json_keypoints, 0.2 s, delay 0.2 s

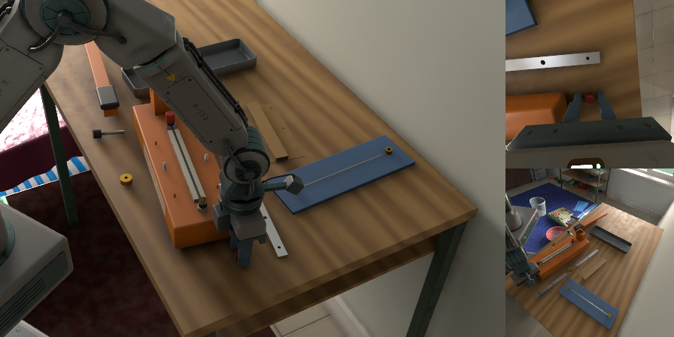R 329 -377 20, 0 0 -100, -64 -77 0, 31. Base. Camera -326 -757 909, 64 36 -68, 52 -86 4
{"arm": {"points": [328.1, -376.9, 139.5, 344.9, -357.9, 19.5, 312.2, -397.0, 19.6]}, "base": [0.0, 0.0, 0.000]}

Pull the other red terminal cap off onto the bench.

{"arm": {"points": [334.6, -366.9, 194.4, 351.5, -347.9, 74.3, 318.8, -387.0, 74.4]}}
